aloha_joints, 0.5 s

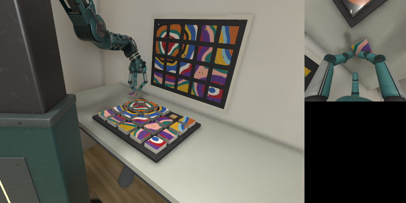R joints 23 26 58 -40 -83 -89, 459 -236 890, 0 0 -100, 33 94 0, 50, tips 0 -16 152, 14 8 152, -59 34 153. Torso joints 842. Base. Camera -405 -261 1194, 91 -7 -41, -5 -100 6
[0.400, 0.454, 1.005, -0.702, -1.445, -1.549, 0.34, 0.000, -0.016, 0.152, 0.014, 0.008, 0.152, -0.059, 0.034, 0.153, 0.842, 0.000, 0.000, 0.000]

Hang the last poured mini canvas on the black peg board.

[0.400, 0.454, 1.004, -0.703, -1.443, -1.550, 0.37, 0.000, -0.029, 0.152, 0.028, 0.016, 0.155, -0.039, 0.023, 0.153, 0.842, 0.000, 0.000, 0.000]
